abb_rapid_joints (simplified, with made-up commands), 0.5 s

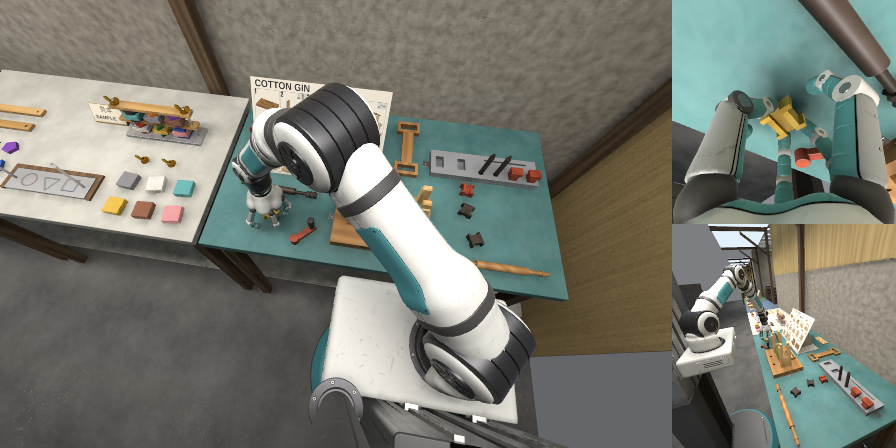R joints -54 52 92 0 36 163, 397 466 833, 0 0 -100, -33 -94 0, 38, tips 0 -25 147, 50 -17 147, 16 23 147, -16 23 147, -50 -16 147. Torso joints 734. Base. Camera 3 200 1658, 43 7 -90, 16 -99 0
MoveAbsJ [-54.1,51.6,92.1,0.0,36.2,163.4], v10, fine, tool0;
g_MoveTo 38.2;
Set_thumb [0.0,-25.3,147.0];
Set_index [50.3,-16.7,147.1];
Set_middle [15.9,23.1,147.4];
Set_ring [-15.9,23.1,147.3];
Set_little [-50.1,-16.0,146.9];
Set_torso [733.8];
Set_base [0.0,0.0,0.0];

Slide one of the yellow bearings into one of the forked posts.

MoveAbsJ [-54.1,46.7,93.5,0.0,39.8,163.4], v100, fine, tool0;
g_MoveTo 23.6;
Set_thumb [0.0,-14.8,142.0];
Set_index [50.6,-16.9,147.1];
Set_middle [13.0,15.1,144.4];
Set_ring [-12.9,15.0,144.3];
Set_little [-49.8,-16.5,146.2];
Set_base [0.0,0.1,0.0];
